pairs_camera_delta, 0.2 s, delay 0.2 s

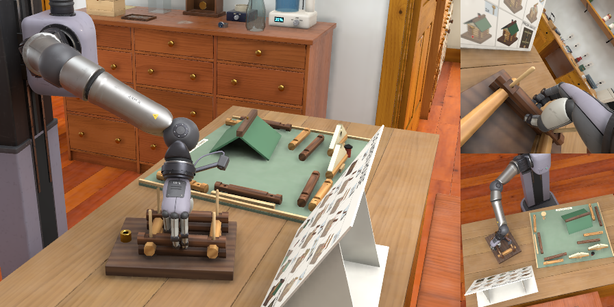R -92 164 1129, -1 93 38, -8 37 -92, 16, tips 12 25 105, 20 53 106, 5 53 105, -8 36 47. Base. Camera 643, 2 -92 -38

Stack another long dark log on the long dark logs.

position x=+0 y=+0 z=+0 grip=+4 thumb thumb_x=+0 thumb_y=-2 thumb_z=+0 index index_x=+0 index_y=+2 index_z=+0 middle middle_x=+0 middle_y=+2 middle_z=+0 ring ring_x=+0 ring_y=+0 ring_z=+0 | base forward=+0 left=+0 turn_left=+0.0
